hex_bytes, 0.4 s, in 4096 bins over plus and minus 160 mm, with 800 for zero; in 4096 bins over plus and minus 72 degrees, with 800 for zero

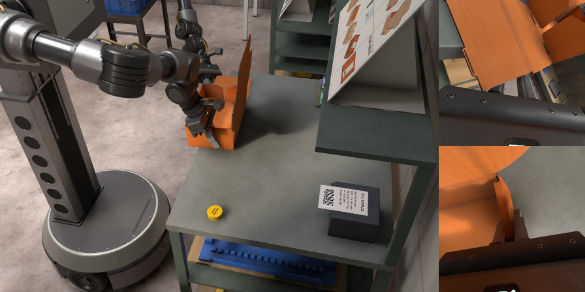R -44 880 980, 42 90 -9, -21 0 -98, 10. L -54 936 1302, 36 45 -82, -69 -46 -56, 20. Base. Camera 1725, -3 67 74, 100 4 0

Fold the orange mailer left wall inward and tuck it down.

800800800800800800EB98067F48087FD807803DF5800800800
